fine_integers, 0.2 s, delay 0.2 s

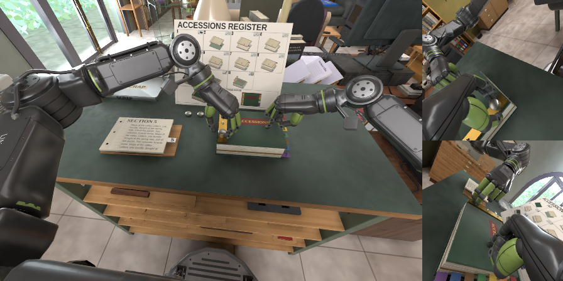R 497 -129 68, 7 35 -93, 19 92 35, 0, tips 21 44 80, 17 52 126, 6 44 75, -10 40 66, -20 34 61. L 443 23 83, 0 0 -100, 29 96 0, 28, tips 15 -26 124, 23 -69 125, 6 -68 126, -10 -40 66, -22 -39 59. Base. Head 7 49. Camera 98 10 433, 65 8 -75, 12 -99 0
49708,-12863,6825,3072,30377,5571,0,2107,4407,8021,1654,5170,12563,595,4361,7456,-1029,3986,6589,-2047,3432,6082,44311,2302,8320,-4555,-31033,-27,2784,1543,-2564,12429,2345,-6855,12537,623,-6840,12556,-983,-4034,6608,-2156,-3950,5913,0,0,0,1204,8517

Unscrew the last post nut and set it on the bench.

49648,-13058,5662,3064,30501,5320,0,2103,4388,7988,1702,4778,12483,583,4307,7395,-1007,4009,6635,-2023,3425,6077,44502,2179,8314,-10783,-29491,-13,2721,1557,-2549,12430,2342,-6842,12536,625,-6718,12545,-983,-4034,6617,-2170,-3966,5870,2,-12,-2,1202,8516
